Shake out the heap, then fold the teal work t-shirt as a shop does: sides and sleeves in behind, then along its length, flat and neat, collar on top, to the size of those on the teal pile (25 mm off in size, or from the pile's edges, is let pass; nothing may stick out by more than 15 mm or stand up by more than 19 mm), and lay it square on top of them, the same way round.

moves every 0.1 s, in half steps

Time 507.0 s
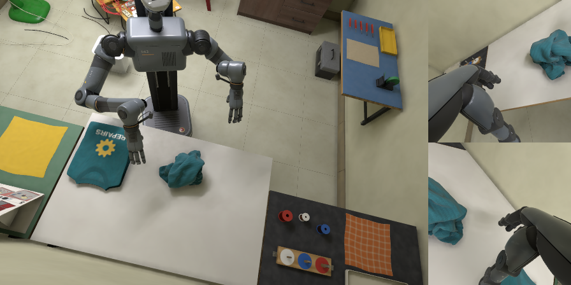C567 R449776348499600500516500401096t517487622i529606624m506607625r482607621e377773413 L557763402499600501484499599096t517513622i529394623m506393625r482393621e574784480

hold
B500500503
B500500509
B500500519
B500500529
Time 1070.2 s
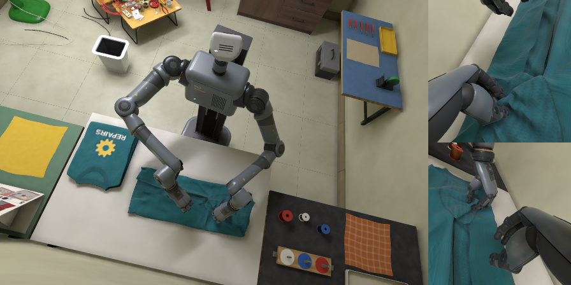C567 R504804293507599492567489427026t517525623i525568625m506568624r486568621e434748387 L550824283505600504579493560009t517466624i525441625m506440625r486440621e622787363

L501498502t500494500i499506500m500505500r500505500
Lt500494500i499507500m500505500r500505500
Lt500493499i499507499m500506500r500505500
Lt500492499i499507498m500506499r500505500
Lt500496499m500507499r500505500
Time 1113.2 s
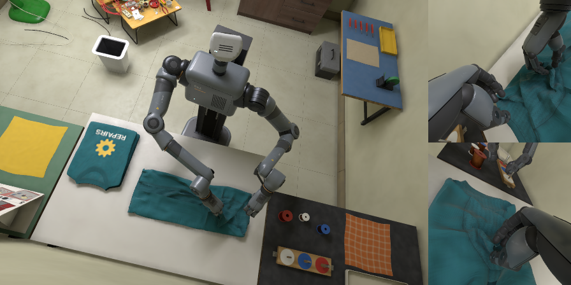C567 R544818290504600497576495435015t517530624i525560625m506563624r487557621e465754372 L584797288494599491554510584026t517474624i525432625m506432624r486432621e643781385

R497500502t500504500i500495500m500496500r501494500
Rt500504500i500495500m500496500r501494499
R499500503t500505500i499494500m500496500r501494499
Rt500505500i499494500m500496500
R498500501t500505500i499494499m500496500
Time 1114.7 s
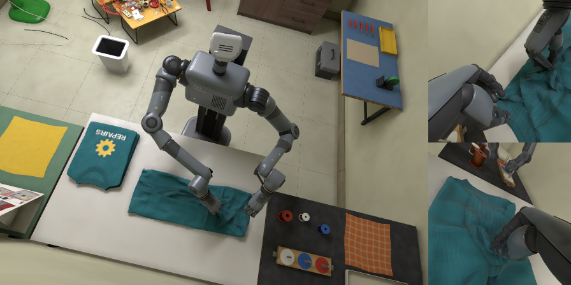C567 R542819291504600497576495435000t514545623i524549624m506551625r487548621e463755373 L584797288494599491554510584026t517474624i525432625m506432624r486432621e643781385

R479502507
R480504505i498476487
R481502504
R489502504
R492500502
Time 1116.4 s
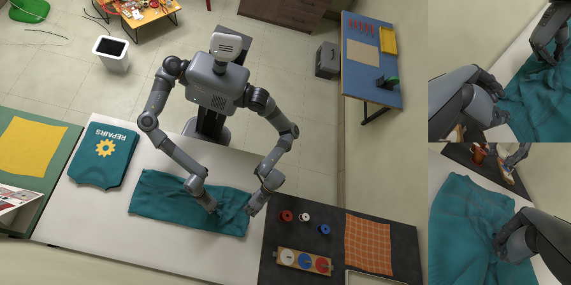C567 R537819292504600497576495435000t516542622i524552625m506551625r487551621e458755374 L585798289494599492554510584026t517474624i525432625m506432624r486432621e643781386

R495492507501504502500 L499526526502498496500
R495492512501506502500 L498536533504500495500
R499492514501508502500 L498542536507500496500
R500496516504508502500 L497544534507500496500
R505500520 L497544532
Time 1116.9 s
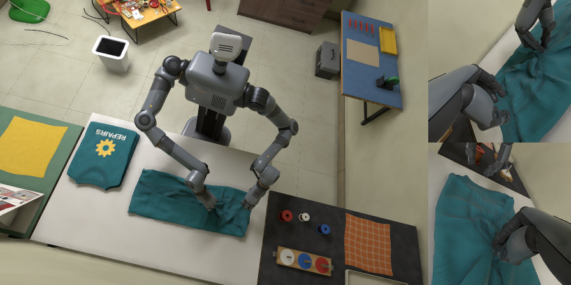C567 R536817296502600498572498430000t516542622i524552625m506551625r487551621e455754375 L584808298498600496553505584026t517474624i525432625m506432624r486432621e644783393

R508502523m500499499 L498546533502500499500
R511504524500502500500 L497548532
R514508524m500499500 L497550523
R513514518m500499500 L498546513
R509516508e504504500 L499536505
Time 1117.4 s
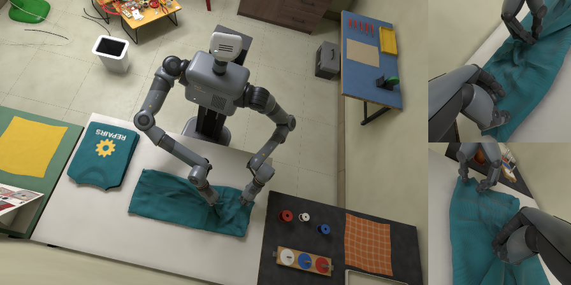C567 R540820301502600498571498430000t516541622i524552625m506551625r487551621e454757377 L584821304498600497553504585026t517474624i525432625m506432624r486432621e643786402

R507512500e507496496 L499520503
Re503498498 L500508500
hold
R498500501 L500498500
R498500501t501503499
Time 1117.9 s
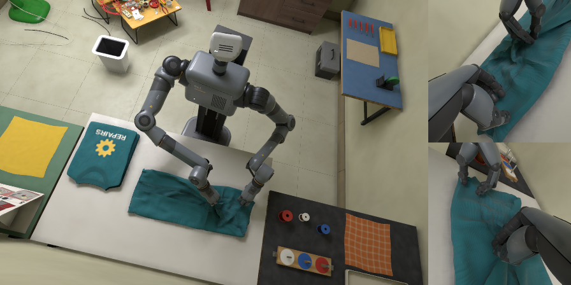C567 R540821301502600499571498430000t516541622i524552625m506551625r487551621e455756376 L584823304498600497553504585026t517474624i525432625m506432624r486432621e642787403

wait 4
L498502501
L500506500
L500508500
L500508500
L500508500
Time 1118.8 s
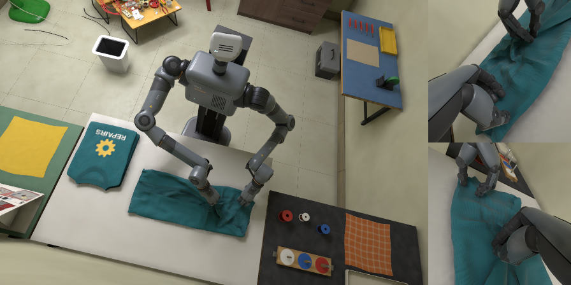C567 R540821301502600499571498430000t516541622i524552625m506551625r487551621e454756376 L583824304498600497553504585026t517474624i525432625m506432624r486432621e642787403

L500508500
Ri500498499 L500508500
L500508500
hold
Lt500501500
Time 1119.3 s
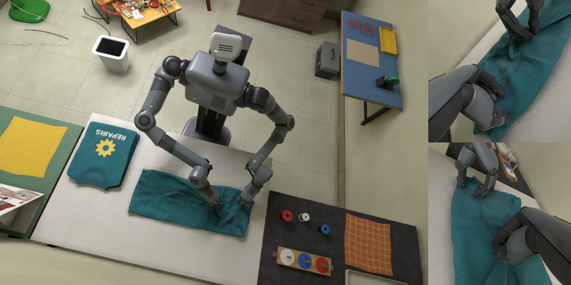C567 R540821301502600499571498430000t516542622i524552625m506551625r487551621e454756376 L584826304498600497553504585026t517474623i525432625m506432624r486432621e642788403

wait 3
L500504500
L500506500
L498508501
hold
L500508500
hold
Lt501501501
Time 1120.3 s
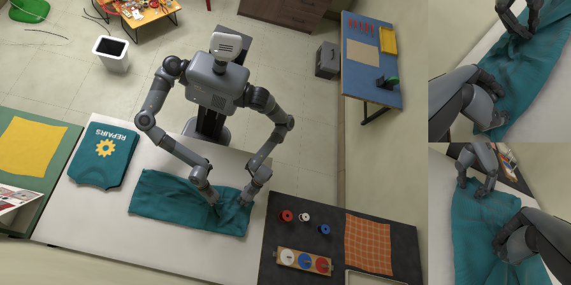C567 R540821302502600498571498430000t516542622i524552625m506551625r487551621e455756376 L583827304498600497553504584026t516474624i525432625m506432624r486432621e642788403

hold
L500510500m500499500
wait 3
Lt502502500
Ri500499499 L500510500500500500500
hold
R500502500 L501508502
R500504500
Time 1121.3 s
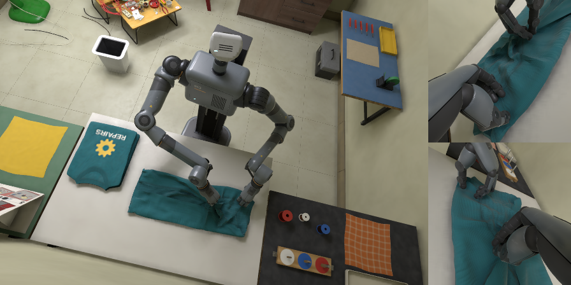C567 R540821302502600498571498430000t516542622i524553625m506551625r487551621e454756376 L583827304499600497553504584026t517475623i525432624m506432624r486432621e642788403

Ri500498500 Li500500501
R501502497
R501502497
hold
R500502500 L500510500
R500504500
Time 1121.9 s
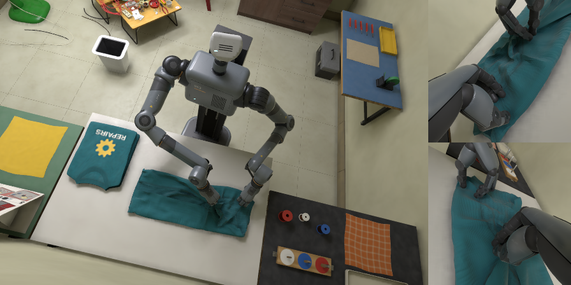C567 R540822302502600498571498430000t516542622i524553625m506551625r487551621e455757376 L583827304498600496554504584026t517475623i525432625m506432624r486432621e642788403

Li500500499
hold
R502502499t502513497i499490497m500496499r500497500
R500504500t504528488i498481492m500492496 L501508502t501501501i500499500
Rt507540477i498474486m500488493r500497500
Rt508539477i498474486
